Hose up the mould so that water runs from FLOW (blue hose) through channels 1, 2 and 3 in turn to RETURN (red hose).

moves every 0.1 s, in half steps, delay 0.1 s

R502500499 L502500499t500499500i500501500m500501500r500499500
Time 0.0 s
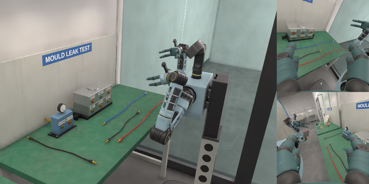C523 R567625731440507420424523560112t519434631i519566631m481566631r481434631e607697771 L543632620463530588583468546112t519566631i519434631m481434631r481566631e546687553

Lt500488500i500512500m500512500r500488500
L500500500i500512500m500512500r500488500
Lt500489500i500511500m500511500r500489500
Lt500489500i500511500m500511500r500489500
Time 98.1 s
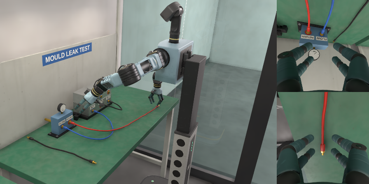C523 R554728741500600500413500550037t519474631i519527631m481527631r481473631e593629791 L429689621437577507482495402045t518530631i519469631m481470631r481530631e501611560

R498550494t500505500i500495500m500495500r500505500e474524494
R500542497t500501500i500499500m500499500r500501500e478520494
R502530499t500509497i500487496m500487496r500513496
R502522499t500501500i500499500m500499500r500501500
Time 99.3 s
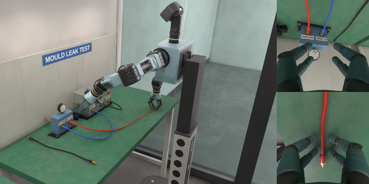C523 R553737740500600500414500551024t519480631i519520631m481519631r481481631e587635789 L429689621437577507482495402045t518530631i519469631m481470631r481530631e501611560

Rt500505500i500496500m500495500r500505500
Rt500506500i500494500m500494500r500506500
Rt500505500m500494500r500505500
Rt500505500i500495500m500494500r500505500
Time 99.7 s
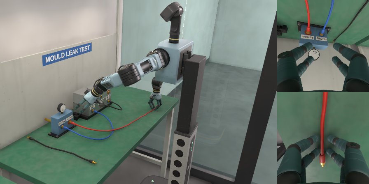C523 R553737740500600500414500551014t519485631i519515631m481515631r481486631e588635789 L429689620437577507482495402045t518530631i519469631m481470631r481530631e501611560

Rt500505500i500495500m500494500r500505500
Rt500505500i500495500m500494500r500506500
Rt500505500i500495500m500494500
Rt500506499i500494499m500493499r500507499
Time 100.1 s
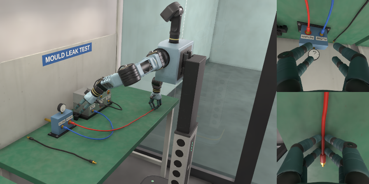C523 R553737740500600500414500551006t519490632i519511632m481511632r481489632e587635789 L429689620437577507482495402045t518530631i519469631m481470631r481530631e501611560

Rt500507499i500493499m500492499r500508499
Rt500503499i500497499m500496499r500506499
Rt500516492i500477489m500476488r500523488
Rt500528482i500460472m500459471r500540471
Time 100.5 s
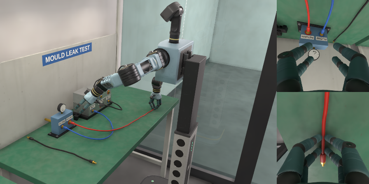C523 R553737740500600501414500551004t519491633i519511633m481511633r481490633e587635789 L429689620437577507482495402045t518530631i519469631m481470631r481530631e501611560

Rt500536472i500452455m500451453r500549453
R504508502m500451454r500549454
R504498502t500536473
R504482502498500501500
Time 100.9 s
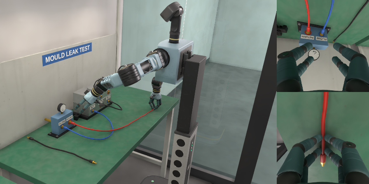C523 R553737740500600501414500551003t519492632i519510632m481510633r481490633e587635789 L429689620437577507482495402045t518530631i519469631m481470631r481530631e501611560

R494464499498494501500
R480448492498484501500
R461446486500472500500
R446456483500462500500
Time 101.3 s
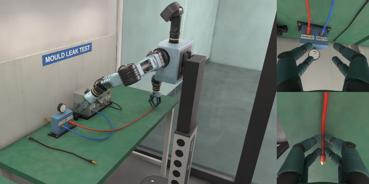C523 R552732740500600500413500548003t519492632i519510632m481510633r481490633e589633790 L429689621436577507482495402045t518530631i519469631m481470631r481530631e501611560

R436464480500454500500
R433472479500450500500e435496495
R432474480500450500500e431494493
R432474480500450500500e431494490
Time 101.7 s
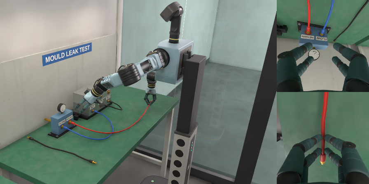C523 R541725737500600500403500523003t519492632i519510632m481510633r481490633e581632790 L429689621437577507482495402045t518530631i519469631m481470631r481530631e501611560

R433474482500450500500e436492490
R433474482500450500500e437490488
R433474482498450501500e438488486
R433474482498450501500
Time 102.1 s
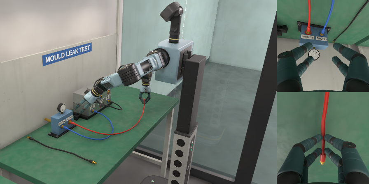C523 R529721733501600500400501495003t519492632i519510632m481510633r481490633e570630788 L429689621437577507482495402045t518530631i519469631m481470631r481530631e501611560

R431474483498450501500
R432474485501450502500
R432474485501450502500
R432474485501450502500
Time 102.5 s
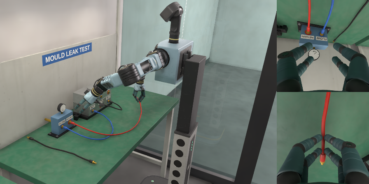C523 R518717731500600500406500467003t519492632i519510632m481510633r481490633e561628785 L429689621437577507482495402045t518530631i519469631m481470631r481530631e502611560

R432472485500450500500
R431472486498450501500
R432474488498450501500
R430474489498450501500
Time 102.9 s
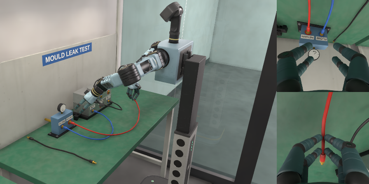C523 R506713728500600500419500441003t519492632i519511632m481510633r481490633e552626782 L429689620437577507482495402045t518530631i519469631m481470631r481530631e502611560

R430474489501450502500e449480467
R430474489501450502500
R431474490501452502500
R431478493500456500500
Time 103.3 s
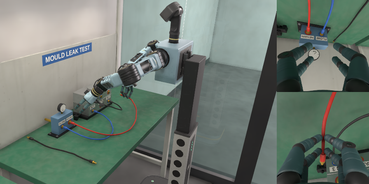C523 R494709726500600500439500421003t519492632i519510632m481510633r481490633e544623777 L429689620437577507482495402045t518530631i519469631m481470631r481530631e502611560

R437486501498464501500
R447496509
R464502511500488503500
hold
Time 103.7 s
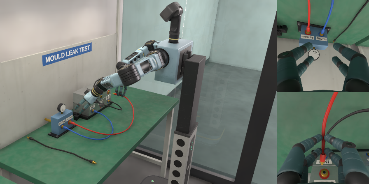C523 R484707726500600500454500411003t519492632i519510632m481510633r481490633e539623772 L429689620437577507482495402045t518530631i519469631m481470631r481530631e502611560

R494500505501498502500
hold
hold
hold
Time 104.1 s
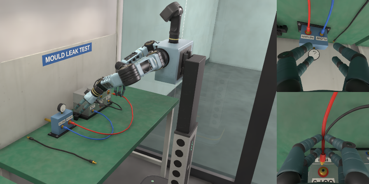C523 R482707727500600500456500410003t519492632i519510632m481510633r481490633e538623771 L429689620437577507482495402045t518530631i519469631m481470631r481530631e502611560

hold
R500500503501496502500
R496500505504494505500
R493500507503492508500
R493498510503490508500
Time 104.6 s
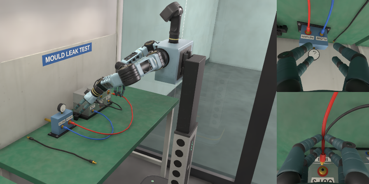C523 R481708727498600501457500410003t519492632i519510632m481510633r481490633e538623771 L429689620437577507482495402045t518530631i519469631m481470631r481530631e502611560

R493498510503490508500
R493500510503492508500
R490500510
R487500509502496503500
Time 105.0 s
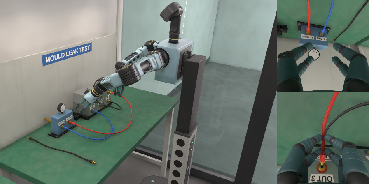C523 R479708729494600503462500408003t519492632i519510632m481510633r481490633e538623771 L429689620437577507482495402045t518530631i519469631m481470631r481530631e502611560

R487498509
R485498511
R484498512
R481498514
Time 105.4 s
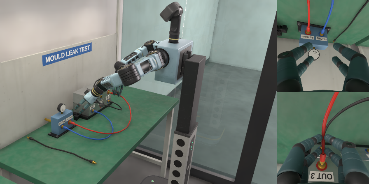C523 R477708730493600503463501407003t519492632i519510632m481510633r481490633e538623770 L429689620437577507482495402045t518530631i519469631m481470631r481530631e502611560

R476498518
R472498520
R471500518
R469498522
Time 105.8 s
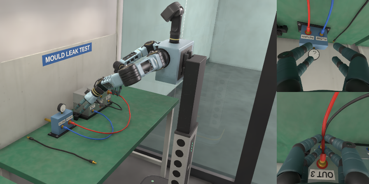C523 R475708731494600503464501407003t519492632i519510632m481510633r481490633e537623769 L429689620436577507482495402045t518530631i519469631m481470631r481530631e501611560

R471498521
hold
hold
hold
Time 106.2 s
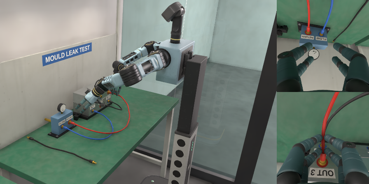C523 R474707732494600503464501407003t519492632i519510632m481511633r481490633e536624768 L430688620436577507482495402045t518530631i519469631m481470631r481530631e501611560

hold
R491500509
R503500500e503488508
R509500496
R512500496
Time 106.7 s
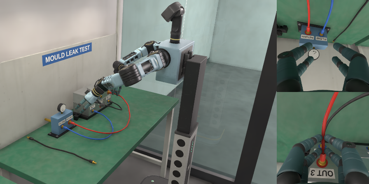C523 R474708731494600503464501407003t519492632i519510632m481510633r481490633e536623768 L429689620436577507482495402045t518530631i519469631m481470631r481530631e501611560

R510500497
hold
hold
hold
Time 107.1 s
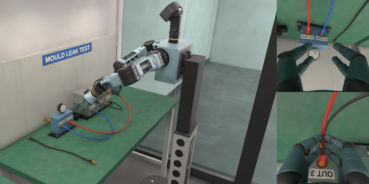C523 R475708731493600503463501407003t519492632i519510632m481510633r481490633e537622770 L428689621437577507482495402045t518530631i519469631m481470631r481530631e501611560

hold
hold
R503500500t500532477i500456462m500455461r500545461 L506500498503494500500
R501500502t500513490i500476484m500475483r500524483 L510504493506490501500
R501500502t500488498i500507497m500507497r500493497 L512508486512480499500
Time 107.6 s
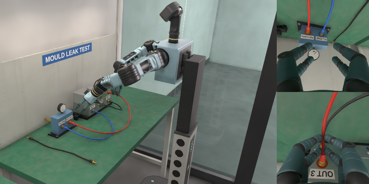C523 R475708731493600503463501407003t519492632i519510632m481511633r481490633e537622770 L429689620436577507484495401045t518530631i519469631m481470631r481530631e502611560

R501496502t500479499i500520499m500519498r500480498 L514514482518472497500
R509482499t500477500i500524500m500523499r500477499 L516518478522466496500
R516466498500500503500t500486501i500517501m500517501r500483501 L518520474524462495500
R531456512504502512500t500496500i500507500m500507500r500493500 L519520472525460494500
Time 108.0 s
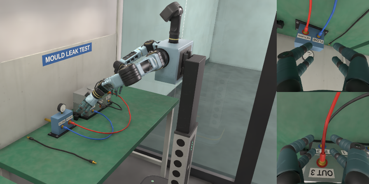C523 R475706731493600503463501407041t519471631i519527631m481527631r481473631e537622770 L431692617437577505499505400045t518530631i519469631m481470631r481530631e502611560

R541454530506504523500i500501500m500501500r500499500 L519520472526458496500
R550466548510506535500t500501500m500499500 L519520472526458496500
R553478563510508542500 L519520472525458497500
R552488571511510546500 L518520470525458497500
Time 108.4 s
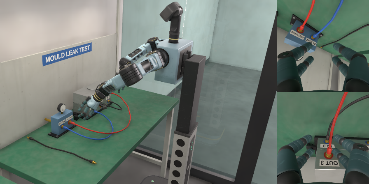C523 R481700736480598508461499408046t519469631i519531631m481531631r481469631e544618778 L433696612438579502523520405045t518530631i519469631m481470631r481530631e504610559

R553492580511510546500 L518520470526460498500
R557492589513510545500e613498554 L515520469526460498500
R564490602514512539500e622500545 L515520469526458498500
R571486612514514529500e626492538 L515518469526458498500
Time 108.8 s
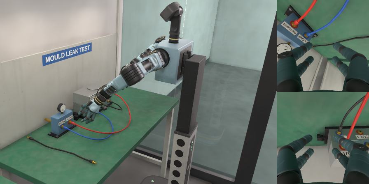C523 R489698750456588516457494410045t519469631i519531631m481530631r481469631e560617788 L436699607439579499544533417045t518530631i519469631m481470631r481530631e505609558

R573484618512516521500 L515518469526458498500
R572482621513518511500 L514520468524458500500
R571480622512518503500 L514520468526458501500
R569478623512518499500 L513520466526458501500
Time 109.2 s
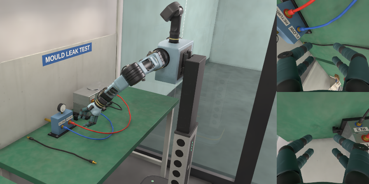C523 R498696767448582524451494413045t519469631i519531631m481530631r481469631e582615794 L438702603440580496560542433045t518530631i519469631m481470631r481530631e506609558

R571478622510518497500 L513520466526458501500
R571480622512520499500 L513520466524458502500
R569480620513520501500 L514520465524456502500
R566482615513518501500 L513518463524456502500
